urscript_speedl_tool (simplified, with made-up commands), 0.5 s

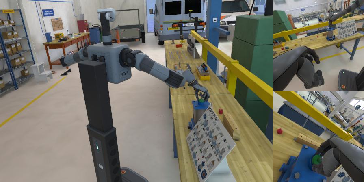R 449 675 1395, 1 100 -1, 93 -1 -36, 31, tips 17 22 123, 26 69 124, 6 71 124, -14 43 56. L -315 540 1862, -1 90 -43, -100 0 2, 10, tips 18 -28 108, 26 -65 109, 6 -44 74, -13 -40 67. Base. Camera 933, -3 38 92, 100 7 0

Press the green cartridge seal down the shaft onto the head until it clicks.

right: speedl(in_tool([0.000, 0.000, 0.000, 0.00, 0.00, 0.00]), a=5)
right: rq_move(137)
right: set_thumb([0.000, -0.028, 0.003])
right: set_index([0.001, 0.022, 0.002])
right: set_middle([0.000, 0.023, 0.002])
right: set_ring([0.000, -0.001, 0.006])
left: speedl(in_tool([0.000, 0.000, 0.000, 0.00, 0.00, 0.00]), a=5)
left: rq_move(228)
left: set_thumb([0.000, 0.000, 0.000])
left: set_index([0.000, 0.000, 0.000])
left: set_middle([0.000, 0.000, 0.000])
left: set_ring([0.000, 0.000, 0.000])
set_base([0.000, 0.000, 0.000])
